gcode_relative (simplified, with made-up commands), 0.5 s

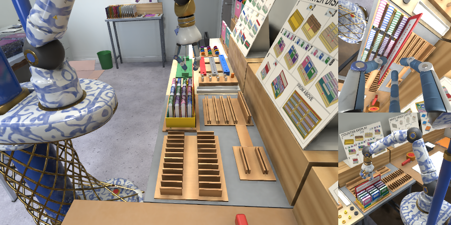R 521 159 206, 12 -1 -99, 99 -5 12, 32, tips 0 -28 146, 19 11 146, -19 12 146. Base. Camera 498 -624 507, -9 83 -55, 100 6 -6

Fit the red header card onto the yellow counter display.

G91 G1 X-106.8 Y24.3 Z32.4 A0.4 B5.5 C1.2 S98.6
M100 (thumb) 0.0 -27.5 0.0
M100 (index) 24.6 13.9 -0.4
M100 (middle) -24.6 14.2 0.3
